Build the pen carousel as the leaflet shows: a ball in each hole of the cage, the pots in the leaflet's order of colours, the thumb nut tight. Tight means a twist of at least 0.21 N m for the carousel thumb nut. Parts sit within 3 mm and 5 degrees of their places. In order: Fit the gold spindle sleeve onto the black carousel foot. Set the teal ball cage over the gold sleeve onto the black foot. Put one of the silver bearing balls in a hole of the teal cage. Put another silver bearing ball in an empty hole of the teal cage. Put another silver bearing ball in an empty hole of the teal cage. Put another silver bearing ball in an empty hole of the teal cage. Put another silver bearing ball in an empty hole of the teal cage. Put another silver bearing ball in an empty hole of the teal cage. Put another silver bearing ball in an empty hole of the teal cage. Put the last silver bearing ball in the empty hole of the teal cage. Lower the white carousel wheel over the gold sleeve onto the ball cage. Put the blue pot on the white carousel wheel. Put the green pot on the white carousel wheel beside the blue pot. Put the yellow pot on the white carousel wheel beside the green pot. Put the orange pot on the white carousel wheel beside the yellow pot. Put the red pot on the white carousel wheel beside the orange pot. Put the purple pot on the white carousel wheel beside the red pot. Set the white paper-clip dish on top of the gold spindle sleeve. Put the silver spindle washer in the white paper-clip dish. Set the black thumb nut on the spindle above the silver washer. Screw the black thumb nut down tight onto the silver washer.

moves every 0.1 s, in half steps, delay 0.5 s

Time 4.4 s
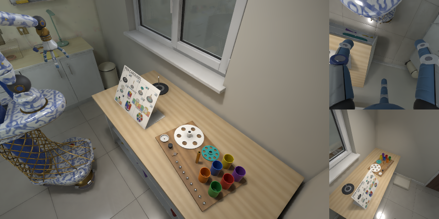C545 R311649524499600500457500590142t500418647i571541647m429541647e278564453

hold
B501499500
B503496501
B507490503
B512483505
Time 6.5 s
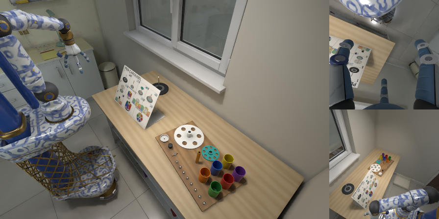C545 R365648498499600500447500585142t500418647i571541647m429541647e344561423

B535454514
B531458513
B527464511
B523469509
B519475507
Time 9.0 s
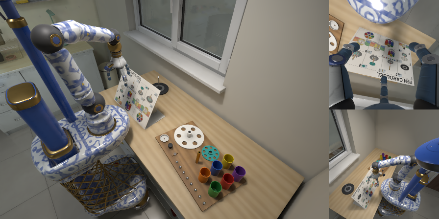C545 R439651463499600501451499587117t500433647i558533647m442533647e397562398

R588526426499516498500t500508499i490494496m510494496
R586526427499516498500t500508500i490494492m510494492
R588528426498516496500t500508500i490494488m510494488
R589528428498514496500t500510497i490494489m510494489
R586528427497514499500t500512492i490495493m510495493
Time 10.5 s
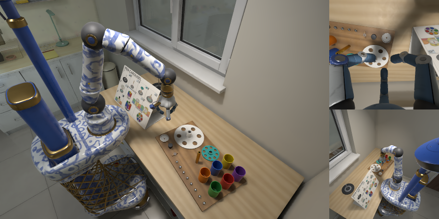C545 R507673405499600501491499600033t500473633i520512633m480512633e442566411

R585530429498516496500
R582532431498516496500
R574534439499516498500
R554536458499510498500
R533532475501506497500
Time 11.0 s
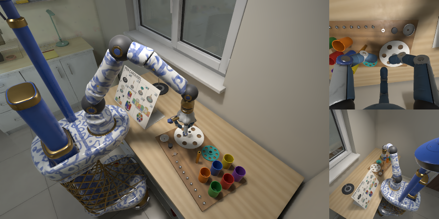C545 R530681386499600500506500600029t500476633i519511632m481511632e464579406

R516518491
hold
hold
R500500500
R500502500
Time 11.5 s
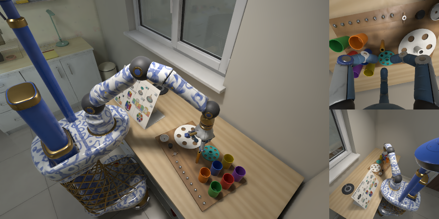C545 R547689371499600500518500598030t500477632i520512632m480512632e479595399

R496514502
R494528502
R490548502
R487564501497500499500
R492574501
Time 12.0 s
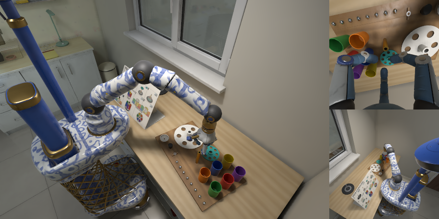C545 R548691370500600500519500598030t500477632i520512632m480512632e479595398

R496578502
R500576500
R500570500
R501552502
R500534500t500503500i498499500m502499500
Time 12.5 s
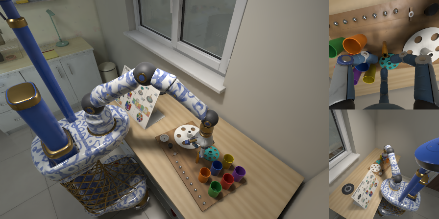C545 R546703370500600499518501598030t500477632i520512632m480512632e482599398

R500518500t500505500i496498500m504498500
R500508500t500505500
Rt500504500i496498500m504498500
Rt500503500i496498500m504498500
Rt500503500i496498500m504498500
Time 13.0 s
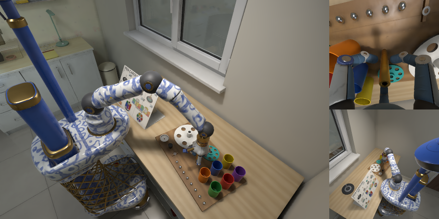C545 R546720371500600499518501598030t500477632i520512632m480512632e486608397

Rt500504500i496497500m504497500
Rt500504500i496497500m504497500
Rt500500499i498499499m502499499
Rt500504496i493496494m507496494
Rt500508494i488493490m512494490
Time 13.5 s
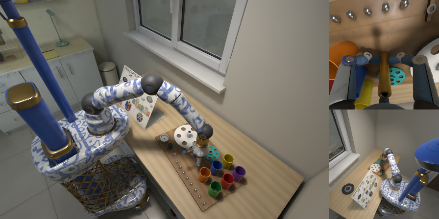C545 R546722371500600499518501598018t500483633i515509632m485509632e487608397

R500496500t500509494i487493490m513493490
R500482500m512493492
R498466501
R497452503
R497444512
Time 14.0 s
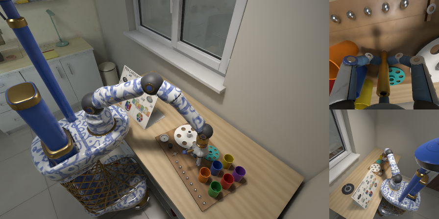C545 R546722371500600499518501598013t500485632i513507632m488507632e487608397

R493448540
R486456569
R482464590
R479466600
R480470606
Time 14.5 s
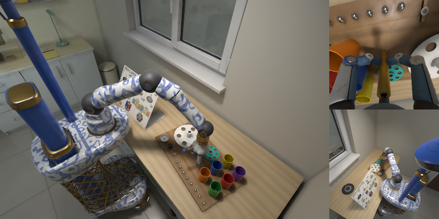C545 R546714371501600499519501598012t500486632i512507632m488507632e484602398

R479470609
R479472604e470474558
R477470605
R476472608
R475472606
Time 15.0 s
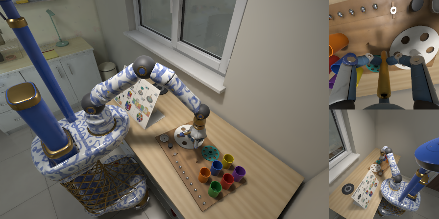C545 R542703392501600499519501598012t500486632i512507632m488507632e476591411

R474474604
R475474606
R473476607
R473476605500500500500
R470478604
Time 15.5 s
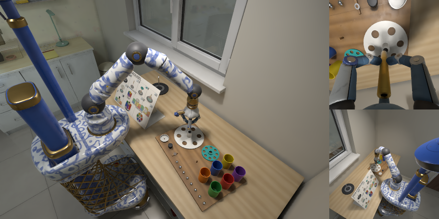C545 R536696420501600499519501598012t500486632i512507632m488507632e468585425

R469478606
R467480607e474502546
R467482603
R465482604
R464484604
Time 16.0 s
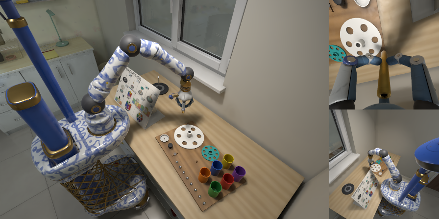C545 R529689448501600499519501598012t500486632i512507632m488507632e460582436

R462484605
R462486605500500500500
R460490601
R458490602
R456492601
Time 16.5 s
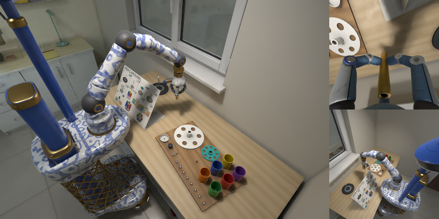C545 R520685476501600499519501598012t500486632i512507632m488507632e454584447

R456492601
R456494601
R454494602
R453494600i487495491m511493491
R452494598500500500500
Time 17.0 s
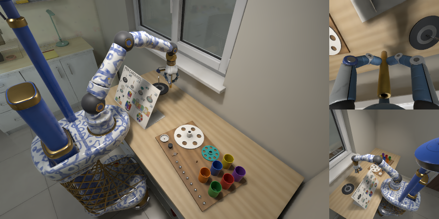C545 R510681504501600498519502598012t500486632i512507632m488507632e449590458

R455498595
R462502585
R474512561
R484518535502500499500
R494514516
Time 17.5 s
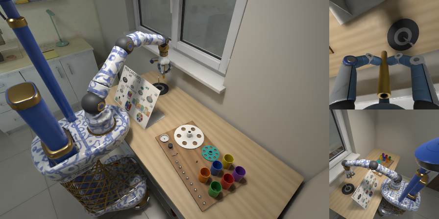C545 R497680531501600498519502598012t500486632i512507632m488507632e447603471

R498504505
hold
hold
hold
hold
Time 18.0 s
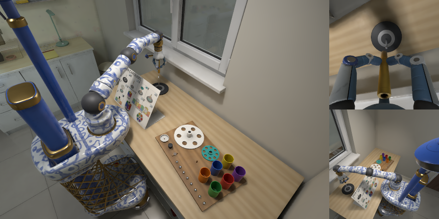C545 R489682548501600498519502598012t500486631i512507632m488507632e447621479

R502498499
hold
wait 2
R500510500
R501520502
R499526503
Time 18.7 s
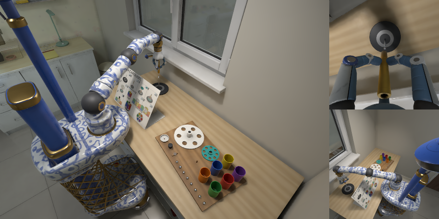C545 R490682548501600498519502598012t500486631i512507632m488507632e448621479

R499524503
R501520502
R501516502
R500516500
R499516498
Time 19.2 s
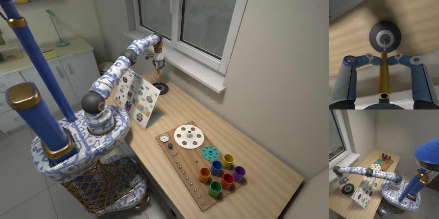C545 R490686548501600498519502598012t500486631i512507632m488507632e448622479

R500514500
R501514502
hold
hold
hold
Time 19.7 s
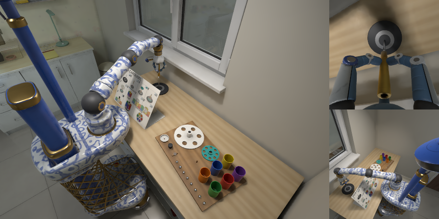C545 R489691549501600498519502598012t500486631i512507632m488507632e447623480

R500512500
R500530500
R500552500
R501564502
R503576501
